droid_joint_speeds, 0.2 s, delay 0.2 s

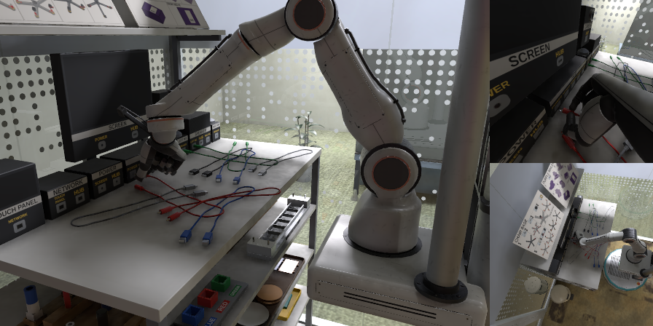R joints -9 24 105 -77 48 134, 742 -24 16, 49 8 -87, 17 -99 0, 0, tips 24 52 154, 26 79 156, 9 64 89, -14 61 79, -31 60 72. Torso joints 442. Base. Camera 2 884 415, 39 -87 -30, -91 -41 -1

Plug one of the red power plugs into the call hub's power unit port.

[-0.09, 0.19, -0.34, 0.22, 0.56, -0.21, 1.00, 0.000, 0.000, 0.000, 0.000, 0.000, 0.000, 0.000, 0.000, 0.000, 0.000, 0.000, 0.000, 0.000, 0.000, 0.000, 0.000, 0.000, 0.000, 0.00]
